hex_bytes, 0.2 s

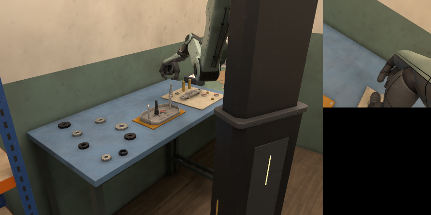R 34 472 1467, -9 99 -11, -77 0 64, 15, tips 22 33 129, 23 80 131, 8 52 89, -13 48 79. Base. Camera 593, -1 40 91, 100 2 0

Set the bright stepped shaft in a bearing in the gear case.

6CD87B86E81480B80DDF7800800800800800800800800800800800800800800800
